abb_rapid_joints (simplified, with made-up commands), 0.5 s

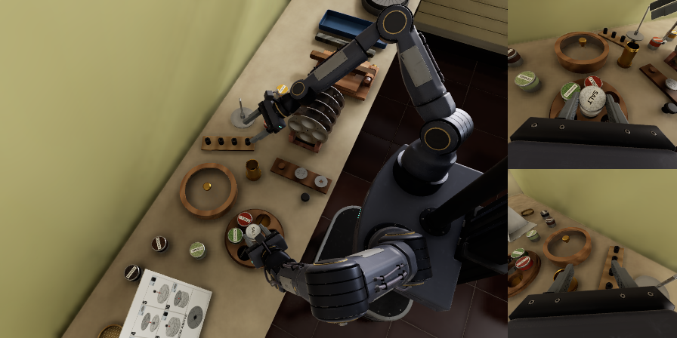R joints 20 53 35 97 28 -2 92, 622 -29 160, 59 60 -54, 71 -70 0, 71. L joints 31 30 -4 127 -74 -35 -171, 453 273 99, 68 -40 -62, -50 -87 1, 49. Torso joints 539. Base. Camera 270 485 1138, 25 -36 -90, -88 -46 -6
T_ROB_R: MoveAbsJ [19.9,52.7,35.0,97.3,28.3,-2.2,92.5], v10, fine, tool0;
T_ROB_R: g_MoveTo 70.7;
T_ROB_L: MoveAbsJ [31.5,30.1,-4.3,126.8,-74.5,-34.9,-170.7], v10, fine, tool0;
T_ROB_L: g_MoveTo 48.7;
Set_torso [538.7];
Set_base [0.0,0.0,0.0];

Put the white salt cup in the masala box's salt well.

T_ROB_R: MoveAbsJ [20.0,52.8,35.1,97.3,28.2,-2.3,92.4], v10, fine, tool0;
T_ROB_L: MoveAbsJ [29.5,31.6,-6.1,126.4,-72.5,-35.9,-172.0], v20, fine, tool0;
T_ROB_L: g_MoveTo 38.9;
Set_base [-0.1,0.1,0.0];
